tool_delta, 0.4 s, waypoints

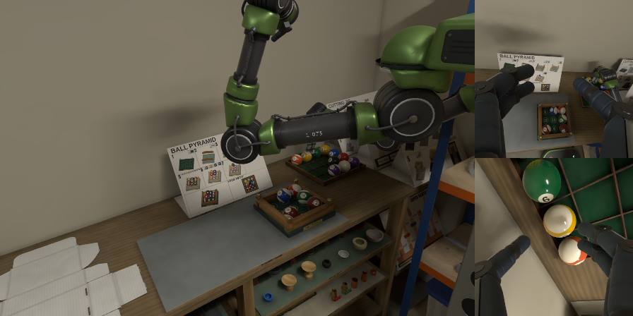R 313 636 1451, -3 98 20, 17 20 -96, 58, tips 0 -38 146, 12 37 147, -12 37 147. L 73 70 921, -27 53 81, 92 -11 38, 47, tips 0 33 145, 12 -32 147, -12 -32 146. Base. Camera 741, -3 43 90, 100 8 0

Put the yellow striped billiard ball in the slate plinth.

R501509553501500500499t500500500i500500500m500500500 L500499500500500500501t500500500i500500500m500499500 B500500500
